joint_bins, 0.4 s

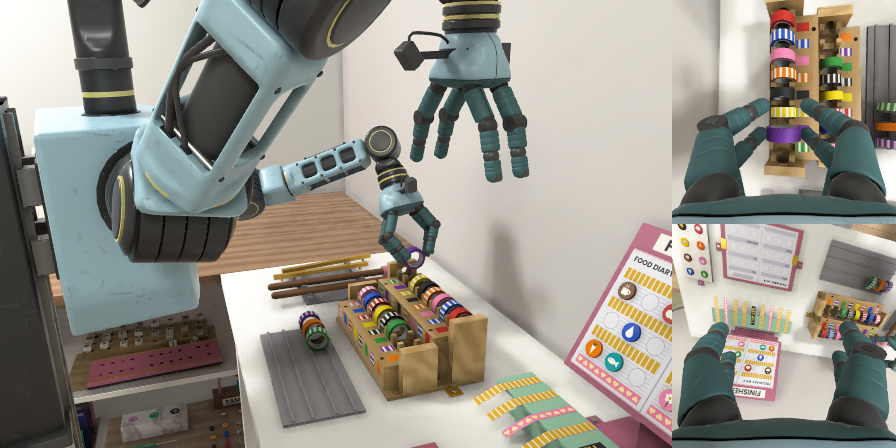R joints -11 133 36 104 -44 95 125, 393 -268 416, 0 0 -100, 0 100 0, 112, tips 19 -66 131, 19 66 131, -19 66 131, -19 -66 131. L joints 56 19 -40 74 72 -93 24, 562 55 166, 0 -51 -86, -97 20 -12, 31, tips 19 24 131, 19 -22 130, -19 -27 131, -19 27 131. Torso joints 709. Base. Camera -15 -735 532, 44 85 -30, 88 -47 -3

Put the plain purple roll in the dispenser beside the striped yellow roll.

128 128 128 128 128 128 128 255 128 128 128 128 128 128 128 128 128 128 128 128 129 127 128 126 128 128 127 70 128 128 128 128 128 128 128 128 128 128 128 128 128 128 128 128
